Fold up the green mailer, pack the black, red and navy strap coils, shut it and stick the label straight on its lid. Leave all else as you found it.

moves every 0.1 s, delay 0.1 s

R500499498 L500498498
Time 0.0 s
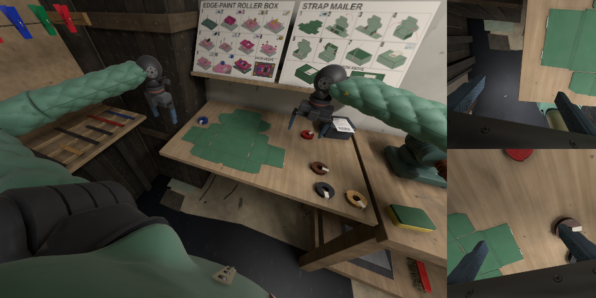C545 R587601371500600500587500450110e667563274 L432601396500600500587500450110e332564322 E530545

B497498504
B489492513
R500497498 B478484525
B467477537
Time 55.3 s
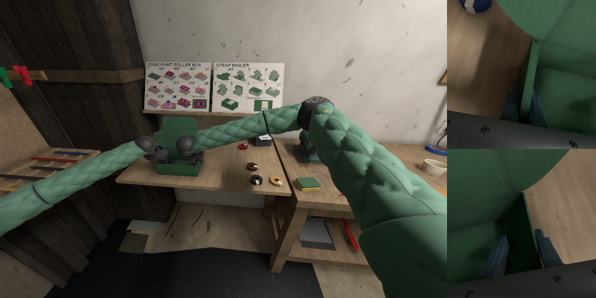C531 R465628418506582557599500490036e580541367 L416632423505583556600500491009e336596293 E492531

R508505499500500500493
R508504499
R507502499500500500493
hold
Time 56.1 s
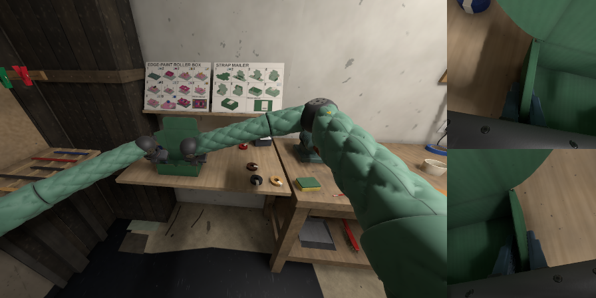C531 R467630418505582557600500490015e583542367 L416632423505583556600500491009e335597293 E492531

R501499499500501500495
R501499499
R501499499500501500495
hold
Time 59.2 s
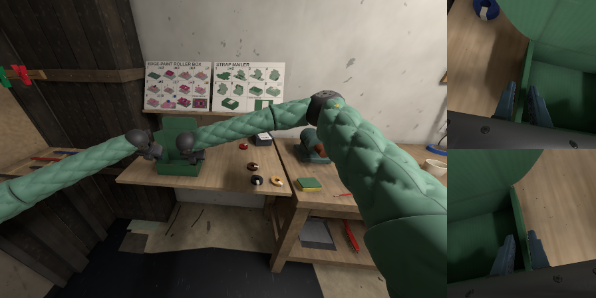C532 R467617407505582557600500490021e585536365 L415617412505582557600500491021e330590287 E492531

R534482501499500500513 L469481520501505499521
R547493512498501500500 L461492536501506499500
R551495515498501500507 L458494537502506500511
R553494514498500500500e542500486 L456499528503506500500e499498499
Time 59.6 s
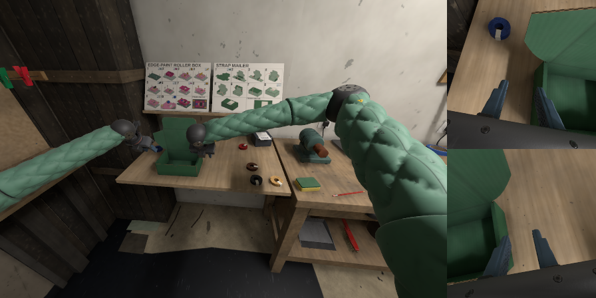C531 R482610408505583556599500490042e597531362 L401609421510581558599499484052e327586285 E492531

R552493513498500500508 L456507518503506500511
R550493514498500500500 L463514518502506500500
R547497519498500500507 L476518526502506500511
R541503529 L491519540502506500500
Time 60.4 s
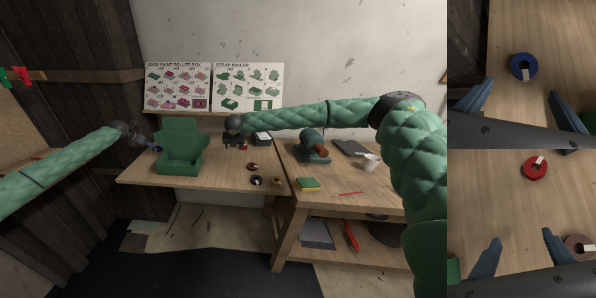C532 R518613433505587550600500490071e626535350 L383622455523577559594500465086e338590299 E492531

R524509544499500501507 L503499509
R525509544499500501500
R525510544499500500508
R525512545499500500500
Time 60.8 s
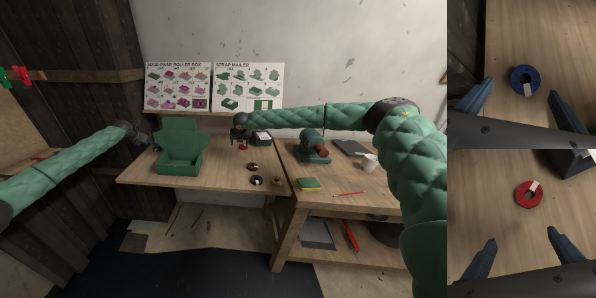C532 R527617451504588548600500490086e626538351 L384622457523577560593500464086e340591301 E492531

R523512543499500500500
R515507527
R505501509500500500500
hold
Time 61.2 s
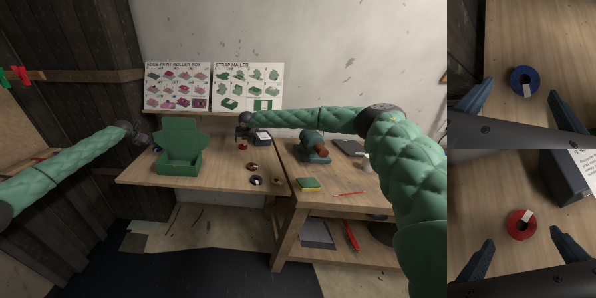C532 R535621465505588546600500490086e623543353 L384622457523577560593500464086e340591301 E492531

hold
R501499498
hold
R501501500
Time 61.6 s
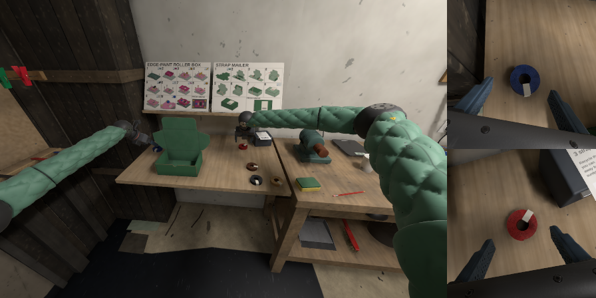C532 R535621465505588547600500490086e623543353 L384622457523577560593500464086e340591301 E492531

hold
R501499499
R502499498
hold
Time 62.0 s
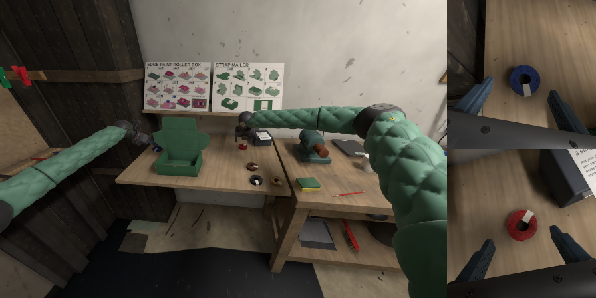C532 R535621465505588547600500490086e623543353 L384622457523577560593500464086e340591301 E492531

hold
L508512506500499500500
R500501500 L514525512500498500500
R502514507500499500500 L515528515
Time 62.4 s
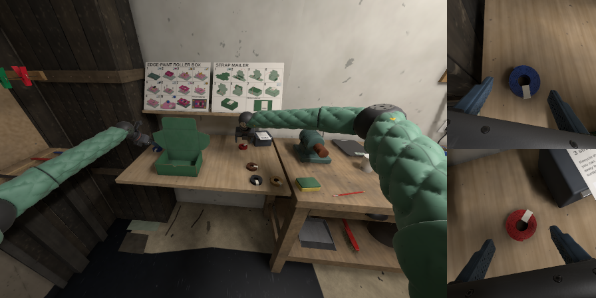C532 R535621465505588547600500490086e623543353 L386626459523577560594500465086e341591302 E492531

R503527513500498500500e483518510 L510522515501499501495
R503530514 L505512509
R501524512500499500495 L502502501500500500495
R500512505 L498491492
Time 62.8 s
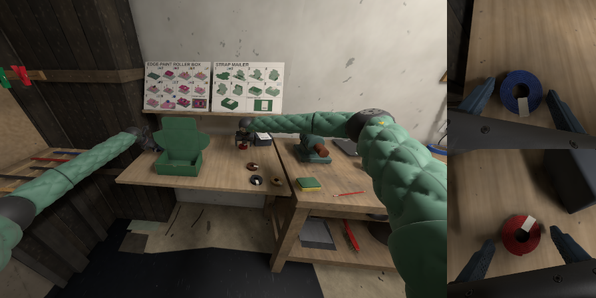C532 R535632470504589546600500492086e619548355 L389634464521577560594500466077e347596306 E492531

R501500499 L496486486500500500495
R500483491501500500495 L494485483
R500474486 L495486484500500500495
R500479490500501500495 L498492490
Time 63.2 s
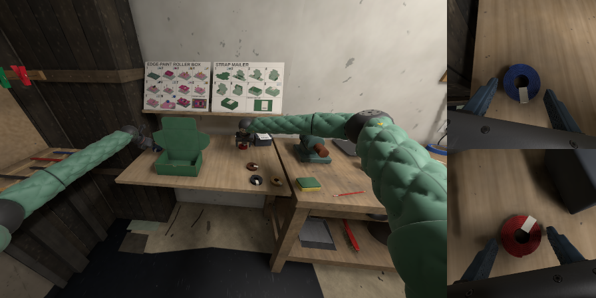C532 R535631469504588547600500492076e619549355 L387630459521577560594500466067e343594303 E492531

R500492496 L500496497500500500495
R500499500500500500495
L501499500500500500495
R501499499500500500495
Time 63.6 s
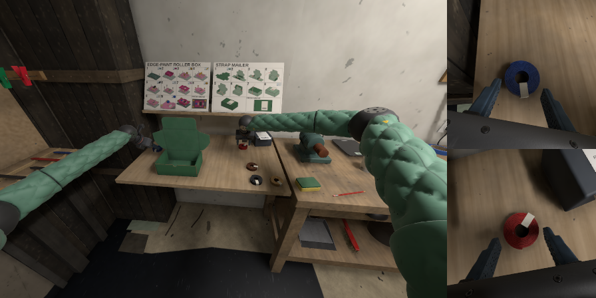C532 R535627468504588547600500492066e621546354 L387629458522577560594500466057e342594302 E492531

L501497498501500500495
R501497498500500501495
L501498499500500500495
R501499499500500500495
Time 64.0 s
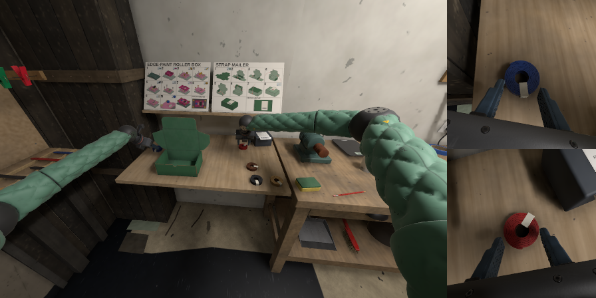C532 R535627468504588547600500492056e621546354 L387629458522576561594500466047e341594301 E492531

L501498499500500500495
R500499499500500500495
L500498499500500500495
R501498499500500500495
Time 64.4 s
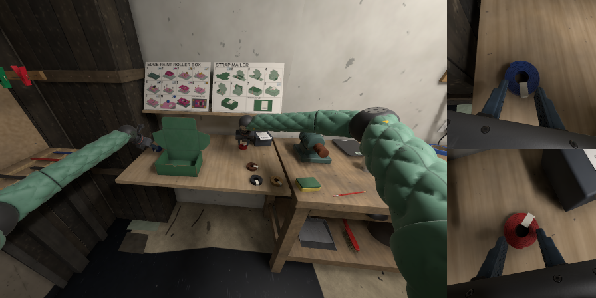C532 R535627468504588547600500492046e621546354 L387629458522577561594500466037e341594301 E492531

R495495489 L501498499500500500495
R482490471499500500495
R473486457498500500500 L501498499500500500495
R471485453498500500495e494492502 L500497498
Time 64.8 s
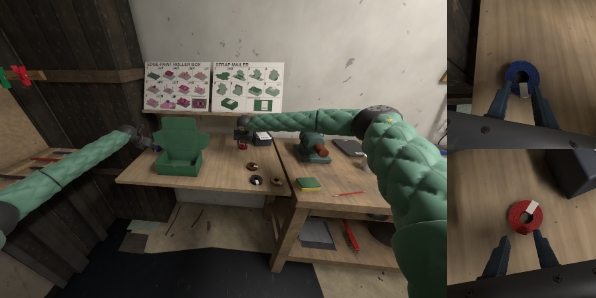C532 R528624457504589545600500492036e622543353 L387629458522577560594500466027e341594301 E492531

R471486453498500500500e492492503 L500498498500500500495
R471486454497500500495e490493504 L501498499
R470486453497500501500e490494504 L501499500500500500495
R470486453497500501495e489492504 L501498500
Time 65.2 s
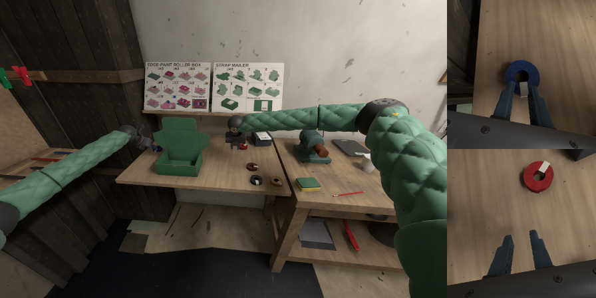C532 R517619440504590543600500492026e622539353 L387629458522577560594500466017e342594302 E492531

R471486453 L501498499500500501495
R471486453497500500495
R470485453 L501498499501500500497
R471485454497500500495
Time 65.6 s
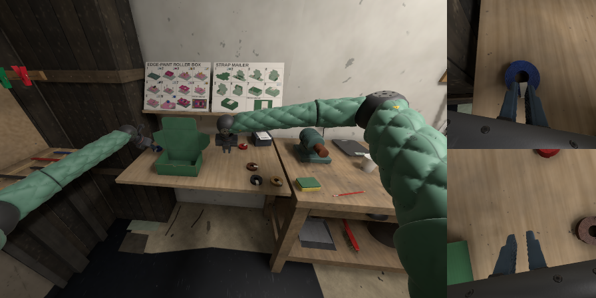C532 R504614421503592540600500492016e619534354 L387629458521577560594500466009e342594302 E492531

R470485456 L501498499500500500497
R470486461497500500497e475492509
R469486477e471492510 L501498499500500500497
R464485497498500501497
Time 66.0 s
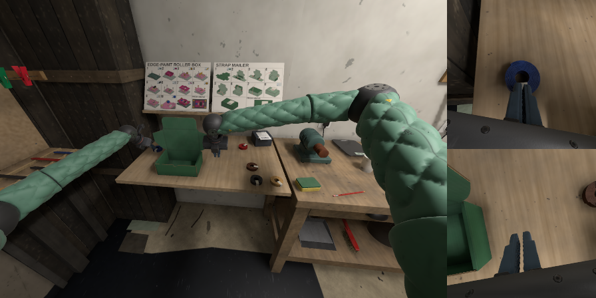C532 R491608404503593537600500492007e612530356 L387629458522577561594500466000e342594302 E492531

R461486515497500501500
R460488527497500500500
R458493528498500500500
R455500521498500501500
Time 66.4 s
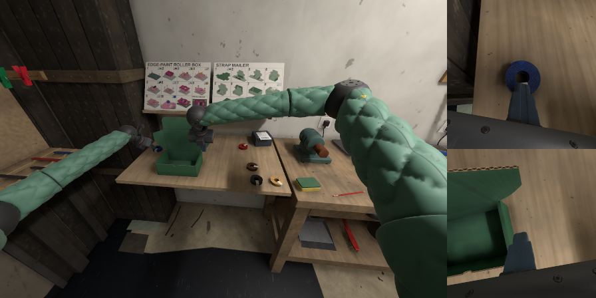C532 R472603413503594533600500492000e591528362 L387629458522577561594500466000e342594302 E492531

R456509513
R459518507499499500500e450519511
R469527506e458522509
R485535509500500501500e473525507
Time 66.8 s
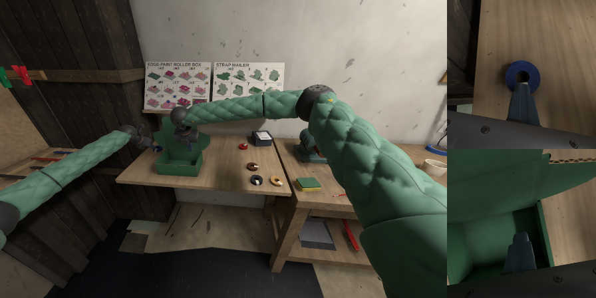C532 R455611417503595531600499492000e573533366 L387629458522577561594500466000e342594302 E492531

R497541511e485531506
R501543512e485533506
R503538511
R502531508
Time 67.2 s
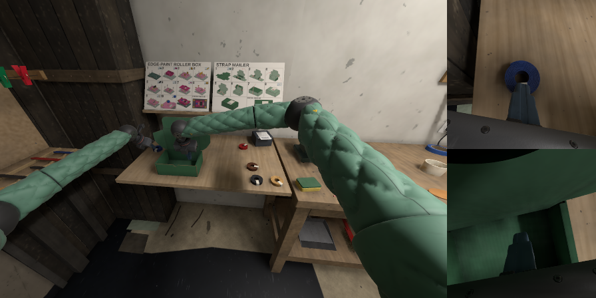C532 R453627422502595531600500492000e570541367 L387629458522577561594500466000e342594302 E492531

R501518505500500500540
R501507501500500500540
R501500500501500500540
R502498499501500500540
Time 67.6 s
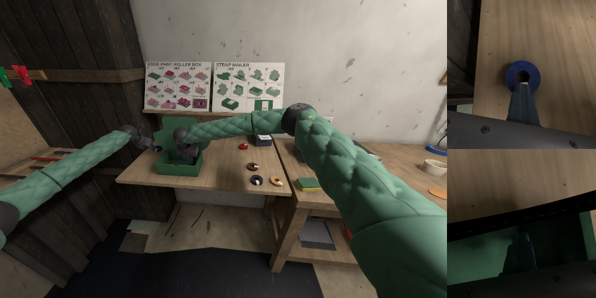C532 R454634424503595531600500492010e569547368 L387629458522577561594500466000e342594301 E492531

R501498499500500500540
R501498499500500500531
hold
hold
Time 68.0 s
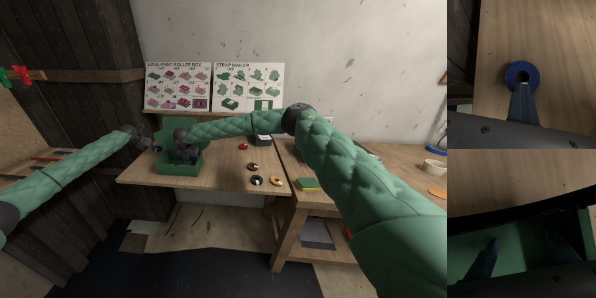C532 R454634424503595531600500492071e569546368 L387629458522577561594500466000e342594302 E492531

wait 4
R502497500
hold
R501497499
hold
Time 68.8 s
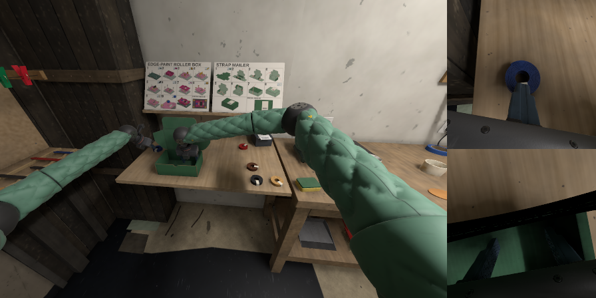C532 R454633424503595531600500492071e569546368 L387629458522577561594500466000e342594302 E492531

hold
R501476492 L501498499500500500540
R501453484 L501498499500500500540
R502443481 L502496498500500500540
R509451483 L502496498500500500540
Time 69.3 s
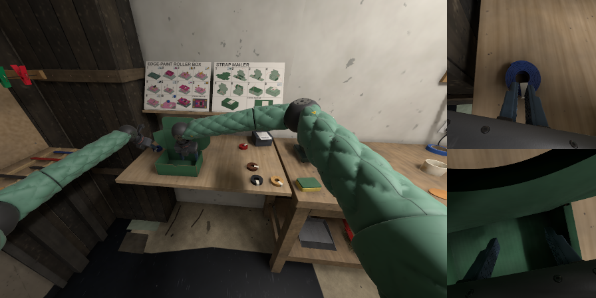C532 R454624421503595531600500492071e571541367 L387629458522577560594500466023e342594301 E492531

R527468490501500500500 L501498499500500501540
R546485497502500500503 L501499500500500501524
R557494500502500500500e545498492
R559495500502500500505e547499490
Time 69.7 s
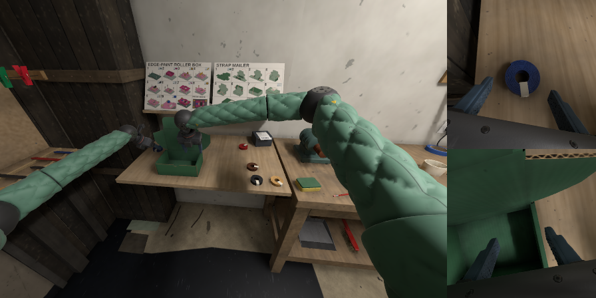C532 R464610417503594533600500492071e583533365 L387629458521577560594500466086e343594302 E492531

R559494499502500500500e547500488
R558494499502500500500
R558495499502500499500
R558495501503500499503
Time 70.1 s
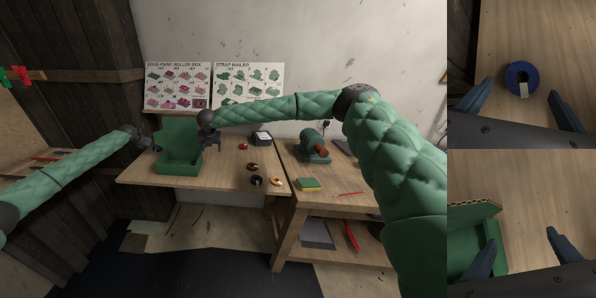C532 R488608417502593536600501492076e605530358 L387628458521577560594500466086e342594302 E492531

R553498510
R546502520502501500500e525508490
R536508533503501500500
R531511542503500500503
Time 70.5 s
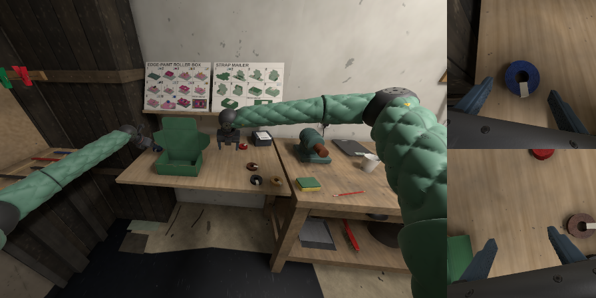C532 R510608422503592539600500492079e623532351 L387629458521577560594500466086e341594302 E492531

R529513548503500499500
R528512548503500499500
R528512547503500500500
R529511548503500500504e491514507
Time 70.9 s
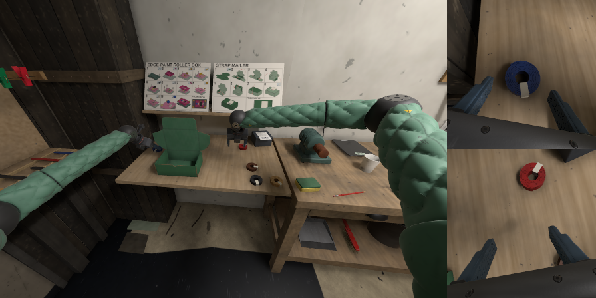C532 R522614441504590543600500492082e626537351 L387629458521577560594500466086e342594302 E492531

R529512548503500500500
R526511545503500500500
R516506527
R505501509
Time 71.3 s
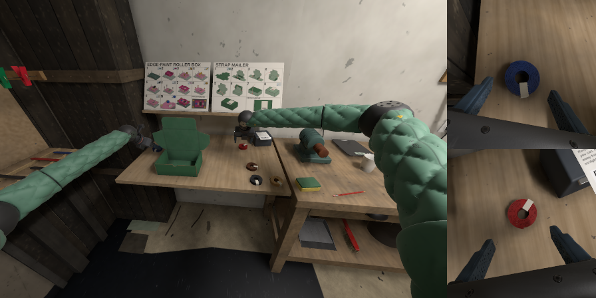C532 R535620463504589546600500492086e624542352 L386629458521577560594500466086e341594302 E492531

hold
R500497498501500500500
hold
hold
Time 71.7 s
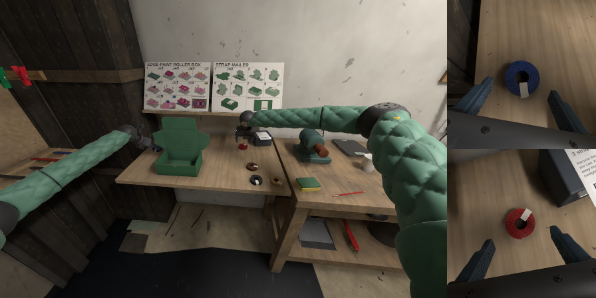C532 R535620464503588547600500492086e624542352 L387629458521577560594500466086e341594302 E492531

hold
R500500499
R499500499
L501497499
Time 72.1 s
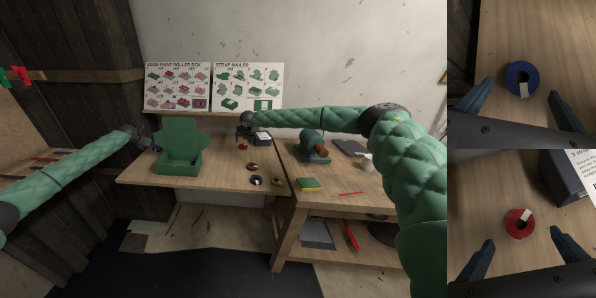C532 R535620464504588547600500492086e624543352 L387629458521577560594500466086e341594302 E492531

R500498499
hold
hold
L501497502494500502500
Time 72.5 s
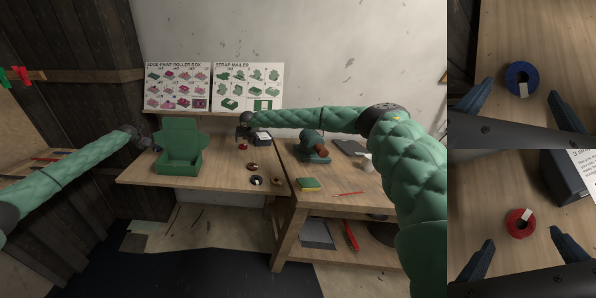C532 R535620464504588547600500492086e624543352 L387628458521577560594500466086e342594302 E492531

R501501500 L502497506487500504500
R501515508 L505499508486500505500
R502529516 L505504508489500505500
R501533517 L504512509494500503500e525497525
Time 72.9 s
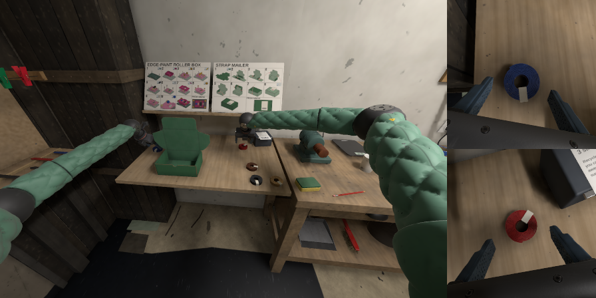C532 R535627468504588547600500492086e621546354 L388629461517587546594500466086e349589312 E492531

R501526514 L504516509
R500514506 L502511504
L500501499500499500500
hold
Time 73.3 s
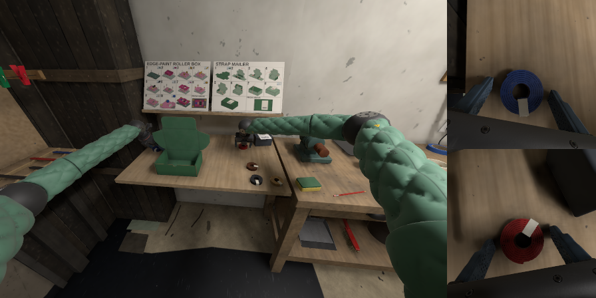C532 R535634471504588547600500492086e618550355 L389634463516588544594500466086e352589314 E492531

R501497498500500500495 L501497498500500500495
hold
R500500500
L501499500500500500495
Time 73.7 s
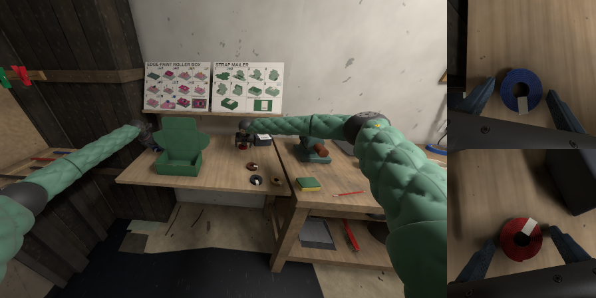C532 R535634471504588547600500492086e618550356 L389634464516588544594500467081e352589315 E492531

hold
L500498498500500500495
R501498498500500500495
R501498499 L500498499500500500495
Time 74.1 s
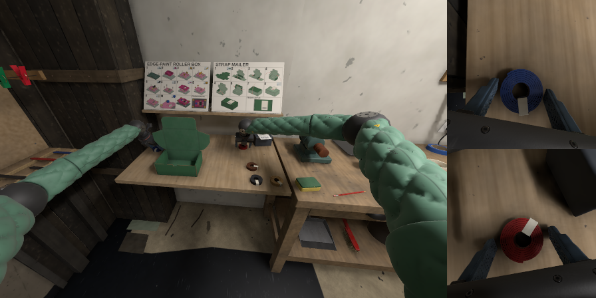C532 R535634471504588547600500492076e618550356 L389634464516588544594500467071e352589314 E492531

R500498499500500500495
L501498499500500500495
R500499499500500500495
L501498499500500500495
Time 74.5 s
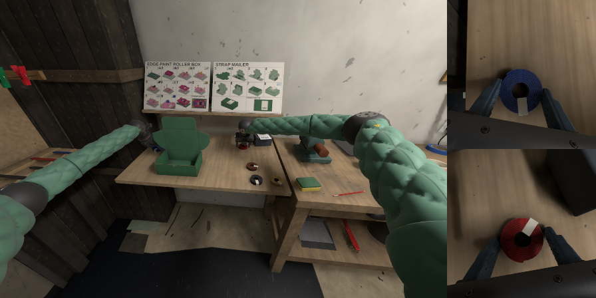C532 R535634471504588546600500492066e618550356 L389634464516588544594500466061e353589314 E492531

R501498499501500500495
L500498499501500500495
R501498499500500500495
L500498498500500500500
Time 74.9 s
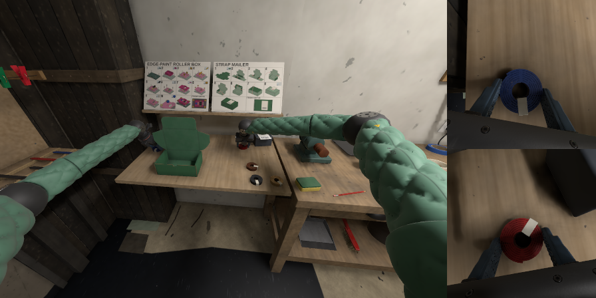C532 R535634471504588547600500492062e618550356 L389634464516588545594500467060e352589314 E492531

R500496497 L500496498
R500485491 L499484492
R499474486e499491500 L497473487
R500477489e497494501 L496477489
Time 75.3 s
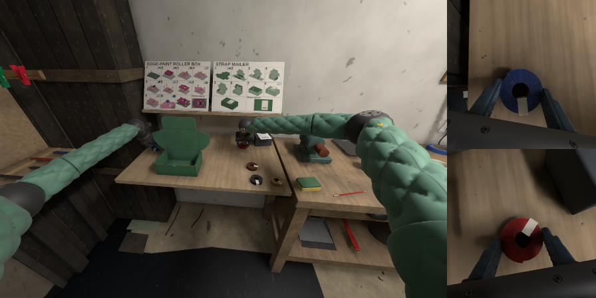C532 R535631469504588547600500492061e619549355 L388631461516588544594500467060e351589313 E492531

Re492502504 L499490495
hold
hold
hold
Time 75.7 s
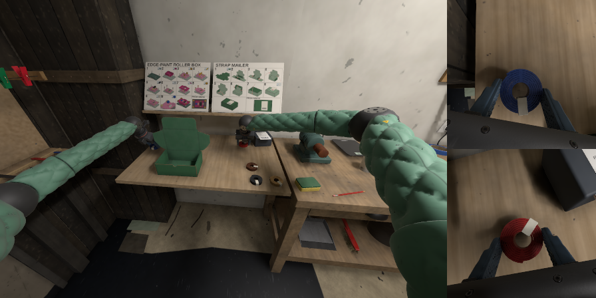C532 R535627468504588547600500492061e621546355 L387627461516588544594500466060e349587312 E492531

R500497498
R500495497 L500495497
R500495497 L500495497
hold
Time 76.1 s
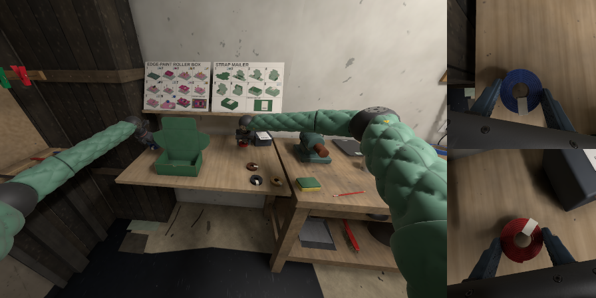C532 R535627468504588547600500492061e621546354 L387627460516588544594500467060e349587312 E492531

hold
R488494480499500500500
R476488460498500500500
R470484452498500500500
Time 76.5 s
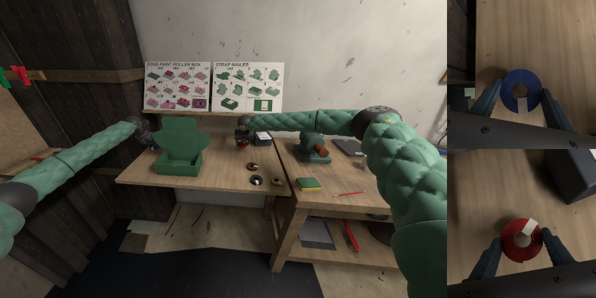C532 R531625462504589546600500492061e621545353 L387627460516588544594500466060e349587311 E492531

R470485452498500500500
R470486453498500500500e490493504
R470487452497500500500e489491504
R472487454497500501500e488494505
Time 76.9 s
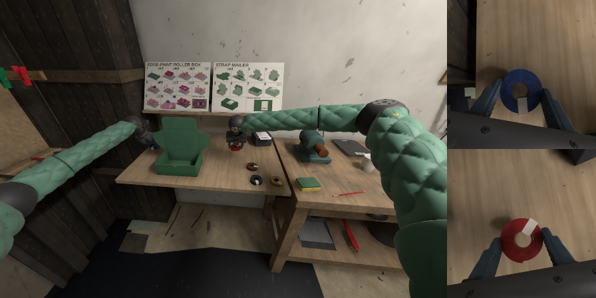C532 R519620443504590544600500492061e622540353 L387627460516588544594500466060e349587312 E492531

R470486453497500501500e487493505 L501498499
R471486453497500500500
R470486452497500500500
R470485453
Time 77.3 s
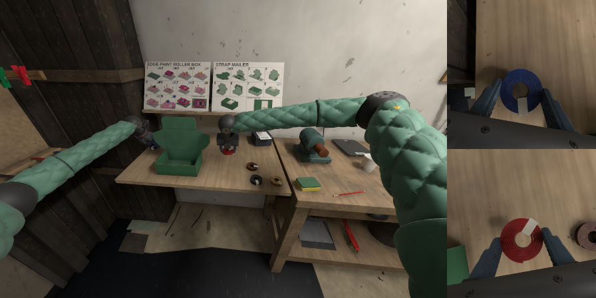C532 R504613420503592540600500492061e618533354 L387627460516588544594500466060e349587312 E492531

R471487455498500500500
R470486459497500500500
R470486467
R466486487497500501500e466495512
